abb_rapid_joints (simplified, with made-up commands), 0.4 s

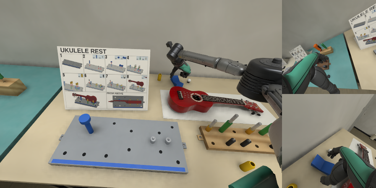R joints 92 50 -94 66 -129 85 -59, 630 -474 71, 25 -2 -97, -10 -100 -1, 70, tips 15 4 124, 23 89 126, 6 90 125, -10 40 66, -21 39 59. L joints 4 90 36 109 89 -86 19, 448 419 325, 0 -1 -100, -100 0 0, 96, tips 15 12 123, 21 -106 124, 4 -106 125, -13 -107 122, -28 -104 102. Torso joints 237. Base. Head -20 36. Camera 140 -30 472, 68 -28 -68, -34 -94 5
T_ROB_R: MoveAbsJ [92.0,50.0,-94.2,65.7,-128.8,84.6,-58.6], v10, fine, tool0;
T_ROB_R: g_MoveTo 70.4;
T_ROB_R: Set_thumb [15.1,4.1,124.4];
T_ROB_R: Set_index [23.3,89.5,125.6];
T_ROB_R: Set_middle [6.2,89.5,125.3];
T_ROB_R: Set_ring [-9.6,40.0,65.8];
T_ROB_R: Set_little [-20.9,38.8,59.3];
T_ROB_L: MoveAbsJ [4.2,90.1,35.7,108.8,88.9,-85.5,19.0], v10, fine, tool0;
T_ROB_L: g_MoveTo 96.0;
T_ROB_L: Set_thumb [15.1,12.0,123.1];
T_ROB_L: Set_index [21.1,-105.7,124.2];
T_ROB_L: Set_middle [4.0,-106.2,125.3];
T_ROB_L: Set_ring [-12.5,-106.9,121.5];
T_ROB_L: Set_little [-28.1,-104.4,102.2];
Set_torso [237.1];
Set_base [0.0,0.0,0.0];
Set_head [-19.9,35.9];

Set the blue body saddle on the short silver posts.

T_ROB_R: MoveAbsJ [89.8,46.0,-94.4,57.5,-128.9,82.4,-57.5], v100, fine, tool0;
T_ROB_R: Set_thumb [15.0,4.1,124.4];
T_ROB_R: Set_index [23.4,89.3,125.6];
T_ROB_R: Set_middle [6.3,89.5,125.3];
T_ROB_R: Set_ring [-9.6,40.4,66.1];
T_ROB_R: Set_little [-21.3,39.5,58.6];
T_ROB_L: MoveAbsJ [4.2,90.1,35.7,108.7,88.9,-85.5,19.0], v10, fine, tool0;
